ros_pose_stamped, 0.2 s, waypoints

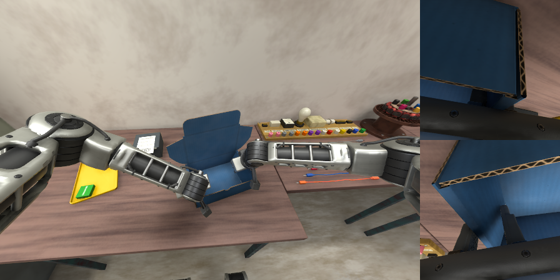R 461 -172 42, 43 -3 -90, -20 97 -12, 32. L 405 44 23, 51 13 -85, -25 97 0, 9. Base. Camera 118 -7 538, 72 -6 -69, -9 -100 0
right_pose: {position: {x: 0.4615, y: -0.1723, z: 0.0422}, orientation: {x: -0.112, y: 0.969, z: -0.039, w: 0.216}}
right_gripper: {position: 0.0316}
left_pose: {position: {x: 0.4053, y: 0.0437, z: 0.0225}, orientation: {x: -0.122, y: 0.955, z: 0.032, w: 0.269}}
left_gripper: {position: 0.0089}
base: {forward: 0.0000, left: 0.0000, turn_left: 0.000}

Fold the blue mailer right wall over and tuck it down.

right_pose: {position: {x: 0.4663, y: -0.1812, z: 0.0307}, orientation: {x: -0.097, y: 0.956, z: -0.049, w: 0.272}}
right_gripper: {position: 0.0235}
left_pose: {position: {x: 0.4053, y: 0.0454, z: 0.0085}, orientation: {x: -0.121, y: 0.954, z: 0.034, w: 0.273}}
left_gripper: {position: 0.0000}
